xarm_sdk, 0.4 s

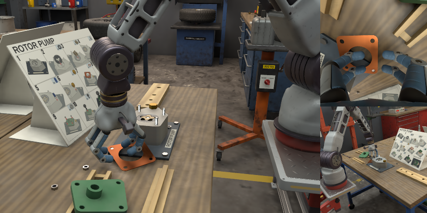R 780 170 18, 3 -15 -99, 77 63 -7, 36, tips 18 -26 131, 18 26 131, -18 26 130, -18 -26 131. Base. Camera 554 849 405, 16 -92 -34, -98 -18 1
arm.set_servo_cartesian([780.3, 170.3, 18.2, -175.8, 8.1, 130.1])
arm.set_gripper_position(242)
arm.move_thumb(18.3, -25.8, 130.8)
arm.move_index(18.4, 26.1, 130.8)
arm.move_middle(-18.4, 25.8, 130.4)
arm.move_ring(-18.4, -26.2, 130.7)
base.move(0.0, 0.0, 0.0)

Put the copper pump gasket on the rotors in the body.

arm.set_servo_cartesian([780.2, 170.4, 3.3, -175.8, 8.1, 130.1])
arm.set_gripper_position(100)
arm.move_thumb(18.3, -13.8, 130.9)
arm.move_index(18.4, 15.0, 130.8)
arm.move_middle(-18.4, 15.7, 130.4)
arm.move_ring(-18.4, -15.6, 130.7)
